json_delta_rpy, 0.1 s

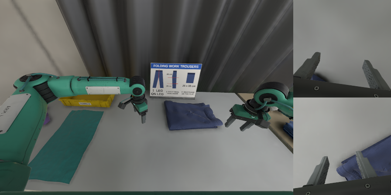R 402 -436 198, 0 0 -100, 33 94 0, 55. L 496 40 166, -1 0 -100, 86 51 -1, 87. Base. Head 0 42. Camera 137 -2 631, 74 0 -67, 0 -100 0

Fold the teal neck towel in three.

{"right": {"position": {"x": 0.5, "y": 0.3, "z": -0.1}}, "left": {"position": {"x": 0.4, "y": 0.3, "z": -0.2}}, "base": {"forward": -6.0, "left": 31.9, "turn_left": 0.0}}
